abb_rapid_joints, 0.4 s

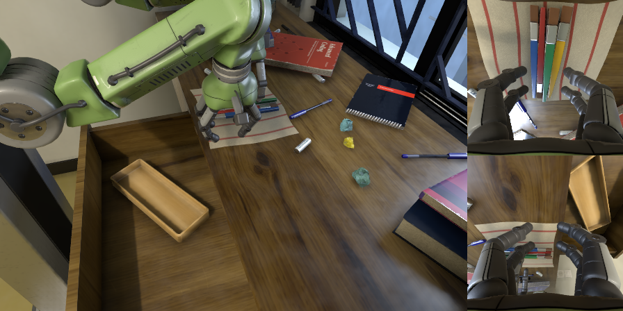R joints 4 -24 43 95 134 151 -57, 399 -153 872, 1 26 -97, -100 4 0, 38, tips 18 -27 147, 18 27 147, -18 27 147, -18 -27 147. L joints -27 -3 61 42 42 -123 -23, 493 -7 857, 1 0 -100, 4 100 0, 58, tips 18 37 147, 18 -37 147, -18 -37 147, -18 37 147. Torso joints 735. Base. Camera 265 -617 1256, 22 69 -69, 95 -30 0
T_ROB_R: MoveAbsJ [3.6,-23.7,43.3,95.1,133.8,151.0,-57.3], vmax, fine, tool0;
T_ROB_R: g_MoveTo 38.0;
T_ROB_R: Set_thumb [18.3,-26.9,146.9];
T_ROB_R: Set_index [18.4,27.1,146.6];
T_ROB_R: Set_middle [-18.4,27.2,146.8];
T_ROB_R: Set_ring [-18.4,-26.6,146.7];
T_ROB_L: MoveAbsJ [-26.5,-3.3,61.1,41.7,42.5,-123.0,-22.9], vmax, fine, tool0;
T_ROB_L: g_MoveTo 57.7;
T_ROB_L: Set_thumb [18.4,36.6,146.9];
T_ROB_L: Set_index [18.4,-37.1,146.7];
T_ROB_L: Set_middle [-18.4,-37.3,146.8];
T_ROB_L: Set_ring [-18.4,37.1,146.6];
Set_torso [734.8];
Set_base [0.0,0.0,0.0];

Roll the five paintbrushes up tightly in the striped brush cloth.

T_ROB_R: MoveAbsJ [-1.2,-21.5,38.1,97.5,137.2,146.4,-48.5], vmax, fine, tool0;
T_ROB_R: Set_thumb [18.3,-26.4,146.8];
T_ROB_R: Set_index [18.4,28.0,146.6];
T_ROB_R: Set_ring [-18.4,-26.4,146.7];
T_ROB_L: MoveAbsJ [-24.4,18.5,47.7,32.0,41.2,-119.4,-38.8], vmax, fine, tool0;
T_ROB_L: g_MoveTo 57.1;
T_ROB_L: Set_thumb [18.4,37.0,147.1];
T_ROB_L: Set_index [18.4,-36.7,146.7];
T_ROB_L: Set_middle [-18.4,-37.1,146.8];
T_ROB_L: Set_ring [-18.4,36.8,146.6];
